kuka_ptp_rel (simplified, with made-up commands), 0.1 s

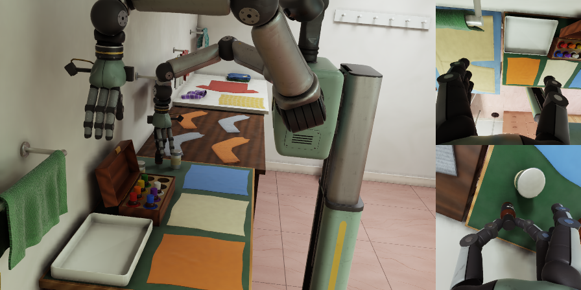R joints 105 49 -124 88 -67 10 5, 565 -365 92, 1 1 -100, -56 83 0, 17, tips 0 -18 145, 23 80 145, 0 17 147, -23 84 143. L joints -24 146 22 84 -80 51 -158, 522 423 424, 0 0 -100, 0 -100 0, 126, tips 0 76 145, 23 -74 147, 0 -74 147, -23 -74 147. Torso joints 741. Base. Camera 208 1389 733, 6 -94 -33, -99 -9 8

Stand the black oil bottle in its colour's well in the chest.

R: PTP_REL {A1 1.28, A2 0.11, A3 0.48, A4 0.15, A5 -1.49, A6 0.72, A7 -0.15}
R: GRIP(1.9)
